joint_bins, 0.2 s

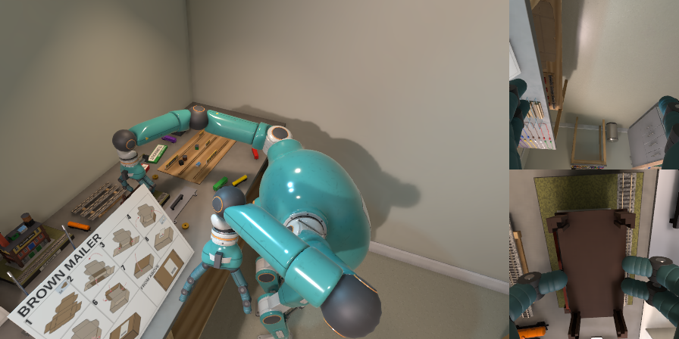R joints 120 45 -77 68 -81 95 73, 606 -99 84, -1 0 -100, -92 39 1, 49, tips 0 -33 132, 12 33 133, -12 33 133. L joints 57 129 3 138 -64 104 -145, 299 381 207, 12 47 -88, -96 27 1, 126, tips 0 75 145, 12 -74 147, -12 -74 147. Torso joints 388. Base. Camera 273 717 866, -9 -77 -63, -100 6 6

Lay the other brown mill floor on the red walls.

127 124 128 117 127 127 121 68 128 128 128 128 128 128 128 128 128 128 128 128 128 128 128 128 255 128 128 128 128 128 128 128 128 128 128 128 128 128
